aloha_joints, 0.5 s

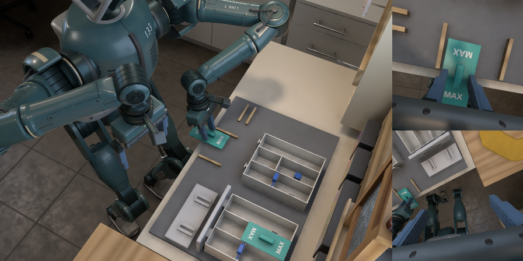R joints 135 46 -102 105 -55 102 -121, 379 -198 343, 0 1 -100, 0 -100 -1, 110. L joints 96 30 -115 136 -117 79 124, 316 104 38, 26 6 -96, 23 -97 0, 36. Torso joints 366. Base. Camera 810 -496 1108, -40 44 -81, 73 68 0
[1.674, 0.518, -2.014, 2.373, -2.034, 1.377, 2.165, 0.33, 2.350, 0.811, -1.788, 1.835, -0.959, 1.773, -2.111, 1.00, 0.366, 0.000, 0.000, 0.000]

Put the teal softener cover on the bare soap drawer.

[1.674, 0.519, -2.015, 2.372, -2.034, 1.377, 2.165, 0.00, 2.350, 0.811, -1.788, 1.835, -0.959, 1.773, -2.111, 1.00, 0.366, 0.000, 0.000, 0.000]
